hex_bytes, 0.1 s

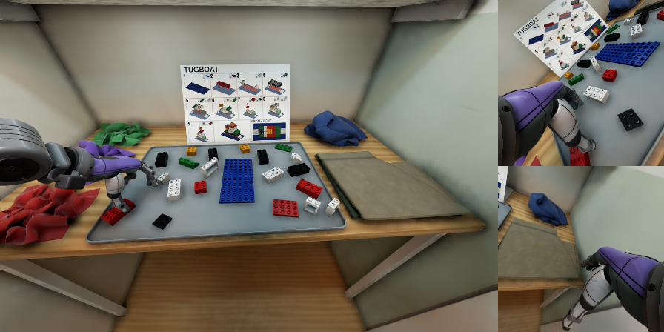R 451 203 160, 0 100 0, 48 0 88, 96, tips 15 -12 123, 21 106 124, 4 106 125, -13 107 122. L -277 320 278, 0 100 0, -29 0 -96, 71, tips 15 -3 125, 24 -90 126, 6 -90 125, -10 -40 66. Base. Head 21 39. Camera 369, 0 63 77, 100 0 0

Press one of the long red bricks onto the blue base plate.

800800800800800800000800800800800800800800800800800800800800800800800800800435800800800800800800800800800800800800800800800800800
